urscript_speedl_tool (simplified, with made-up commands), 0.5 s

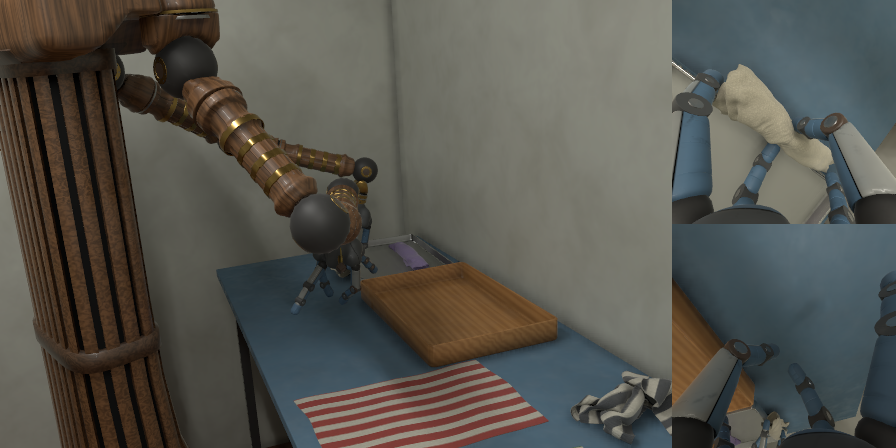R -51 637 1663, -13 97 21, -71 -24 66, 25, tips 0 -22 179, 146 0 157, 0 22 179, -146 0 158. L -36 674 2101, -33 94 -8, -92 -34 -20, 30, tips 0 28 181, 116 0 177, 0 -22 176, -116 0 177. Base. Camera 725, -2 26 97, 100 8 0

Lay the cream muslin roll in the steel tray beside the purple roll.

right: speedl(in_tool([-0.001, 0.000, 0.000, 0.00, 0.00, 0.00]), a=5)
right: rq_move(222)
right: set_thumb([0.000, 0.000, 0.000])
right: set_index([0.000, 0.000, 0.000])
right: set_middle([0.000, 0.000, 0.000])
right: set_ring([0.000, 0.000, 0.000])
left: speedl(in_tool([-0.001, 0.000, -0.031, 0.02, -0.01, 0.00]), a=5)
left: rq_move(235)
left: set_thumb([0.000, 0.000, 0.000])
left: set_index([0.000, 0.000, 0.000])
left: set_middle([0.000, 0.000, 0.000])
left: set_ring([0.000, 0.000, 0.000])
set_base([0.000, 0.000, 0.000])
